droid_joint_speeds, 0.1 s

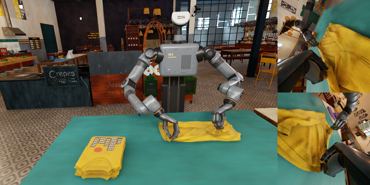R joints 22 39 -28 82 -102 56 91, 564 -121 839, 38 2 -92, -2 100 1, 0, tips 17 43 121, 25 60 125, 6 59 125, -13 53 121. L joints 4 50 -26 120 59 -51 -54, 509 171 865, 42 2 -91, -13 99 -4, 0, tips 17 -44 121, 24 -58 125, 6 -57 124, -13 -52 121. Torso joints 700. Base. Camera 1348 -259 1367, -95 -4 -32, -3 100 -3

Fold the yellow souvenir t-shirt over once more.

[-0.19, 0.10, 0.03, 0.26, -0.03, -0.11, 0.02, 1.00, 0.000, 0.000, 0.000, 0.000, 0.000, 0.000, 0.000, 0.000, 0.000, 0.000, 0.000, 0.000, -0.13, 0.03, 0.01, 0.11, -0.06, 0.04, 0.02, 1.00, 0.000, 0.000, 0.000, 0.000, 0.000, 0.000, 0.000, 0.000, 0.000, 0.000, 0.000, 0.000, 0.000, 0.000, 0.000, 0.00]
